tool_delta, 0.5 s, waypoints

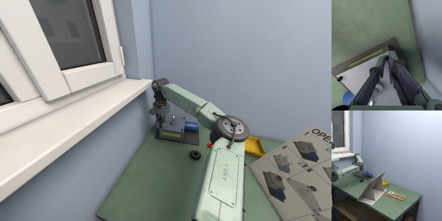R -25 432 554, 0 100 0, -78 0 63, 9. Base. Camera 534, 0 51 86, 100 0 0

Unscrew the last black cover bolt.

R502505500499500386507 B500500500
